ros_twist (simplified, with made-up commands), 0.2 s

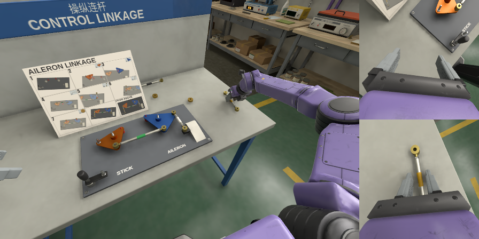R 658 -534 20, 51 -7 -86, -14 -99 0, 34. L 492 367 149, 32 -42 -85, -79 -61 0, 94. Base. Head -20 46. Camera 126 -28 543, 65 -24 -72, -34 -94 0

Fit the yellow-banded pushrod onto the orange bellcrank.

right_twist: {linear: {x: 0.002, y: 0.000, z: -0.002}, angular: {x: -0.01, y: -0.03, z: 0.00}}
right_gripper: {position: 0.000}
left_twist: {linear: {x: 0.000, y: 0.000, z: 0.000}, angular: {x: 0.00, y: 0.00, z: 0.00}}
left_gripper: {position: 0.094}
cmd_vel: {linear: {x: 0.000, y: 0.000}, angular: {z: 0.00}}
head: {pan: 0.00, tilt: 0.00}
